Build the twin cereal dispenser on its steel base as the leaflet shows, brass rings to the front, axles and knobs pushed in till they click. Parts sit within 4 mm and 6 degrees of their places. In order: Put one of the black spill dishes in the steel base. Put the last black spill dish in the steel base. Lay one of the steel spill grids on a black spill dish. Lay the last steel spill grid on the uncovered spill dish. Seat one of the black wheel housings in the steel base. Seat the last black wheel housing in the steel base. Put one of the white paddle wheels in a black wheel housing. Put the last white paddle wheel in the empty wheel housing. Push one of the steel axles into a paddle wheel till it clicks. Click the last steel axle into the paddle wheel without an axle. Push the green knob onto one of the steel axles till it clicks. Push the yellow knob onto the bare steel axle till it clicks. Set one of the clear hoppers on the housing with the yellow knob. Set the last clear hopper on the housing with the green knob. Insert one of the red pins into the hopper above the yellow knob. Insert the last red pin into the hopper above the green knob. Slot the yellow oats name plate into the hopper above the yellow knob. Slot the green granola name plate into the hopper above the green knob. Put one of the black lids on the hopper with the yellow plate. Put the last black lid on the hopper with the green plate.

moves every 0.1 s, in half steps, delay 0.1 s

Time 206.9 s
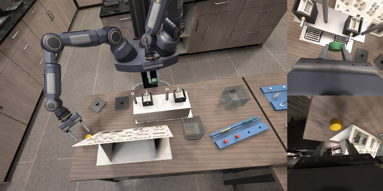C556 R385691315548571448573500568066e368599404 L487667381504580440402493484041e510551436

L463518489480514487500
L479512495486508494500
L493504499
L498502501497500499500
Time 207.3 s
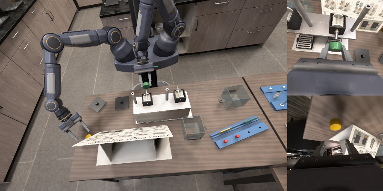C556 R385691315548571448573500568066e368599404 L479671379504571430400499493041e498555435

L503500501
hold
hold
hold
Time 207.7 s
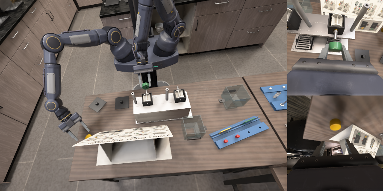C556 R385691315548571448573500568066e368599404 L479671378505571429400500493041e498556435

L504500503
L505500502
hold
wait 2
L504500498
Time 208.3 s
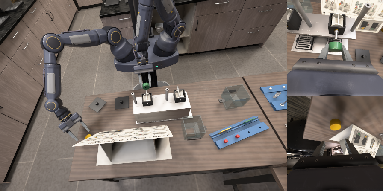C556 R385691315548571448573499568066e368599404 L479671378505571429400500493041e498556434

L503500492
L503500487
L504500485
L503498483
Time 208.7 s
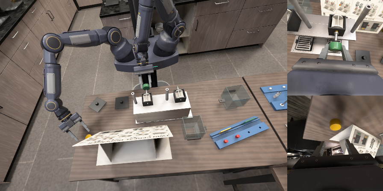C556 R385691315548571448573499568066e368599404 L479671376505571430400500493041e498556433

L503498483
L502498486
L504498489
L504498494
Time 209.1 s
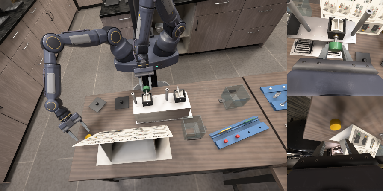C556 R385691315548571448573499568066e368599404 L480671372505571429400500493041e499557431

hold
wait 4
L499500503
hold
hold
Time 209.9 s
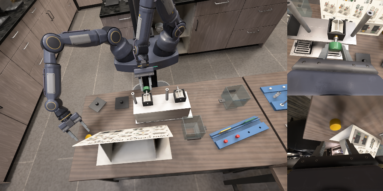C556 R385691315548571448573499568066e368599404 L480671372505571429400500493041e499557431

hold
L503498492
L504498480
L505498478
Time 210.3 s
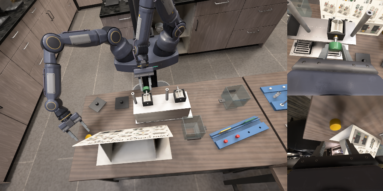C556 R385691315548571448573500568066e368599404 L479671371505571429400500493041e499557431

L504498480
L503500479
L502500481497500499500
hold
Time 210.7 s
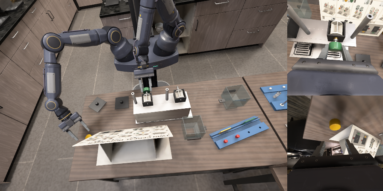C556 R385691315548570448573500568066e368599404 L480671370505571430400500494041e500557430

hold
L502502490
L501502497
L499502503
L501500506
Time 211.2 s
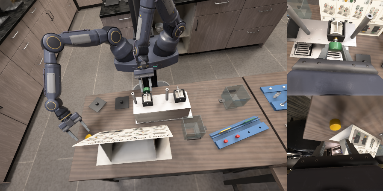C556 R385691315548571448573499568066e368599404 L480671370505571430400500494041e499557430

L501500506
hold
hold
hold
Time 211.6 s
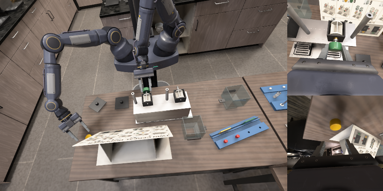C556 R385691315548571448573499568066e368599404 L479671370505570429400500493041e499557430

hold
hold
R506518504 L502498504501500502515
R509538505
R509552505 L501500502
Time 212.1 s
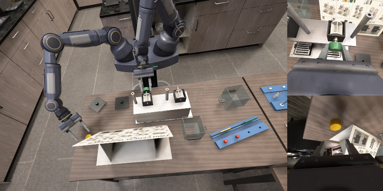C556 R386694315549571448573499568066e368602404 L479671370504571429400500494041e499557430

R506552504
R505546502
R504540500 L504498503
R503528501499500503500
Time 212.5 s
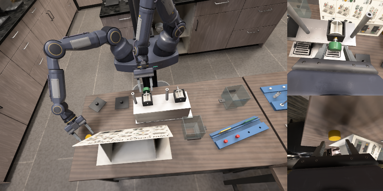C556 R387703315549571448573499568066e366608402 L479671370504571429400500494056e499557430

R502518504499500503460
R502508504500500500460
R501504502500500500460
R501500502500500500460
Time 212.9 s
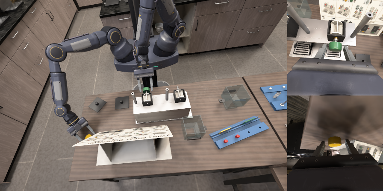C556 R387708315548571448573500568061e366611401 L480671370504571430400500493056e499557430

R501498502500500500460
R501498502500500500490
R501498502500500500490
R501498502498500501490
hold
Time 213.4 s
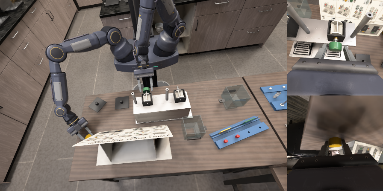C556 R387708315548571448573500568040e366612401 L480671370504571430400500493056e499557430

hold
hold
R505470506499498503500 L502478521
R511440513497496508500 L504458540501496502500
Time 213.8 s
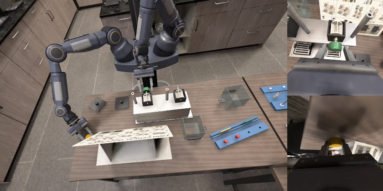C556 R387707315548571448573501568040e366610402 L479670371505571430400500493056e500556432

R524408526494488519500 L527446545504480518500
R538398541489480528500 L557450534510460538508e595462543
R549392549486476534500 L580458518513444549500e612470536
R553394554485472538500 L589466508514438551516
